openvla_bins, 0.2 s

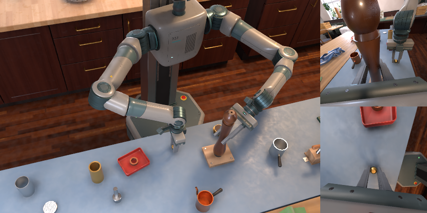R 70 202 1638, -3 62 79, -29 -76 58, 27. L 271 142 1486, -74 68 3, -58 -65 49, 39. Base. Camera 1426, 3 -62 -79

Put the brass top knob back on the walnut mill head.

128 128 128 128 128 128 28 128 128 128 128 128 128 56 128 128 128
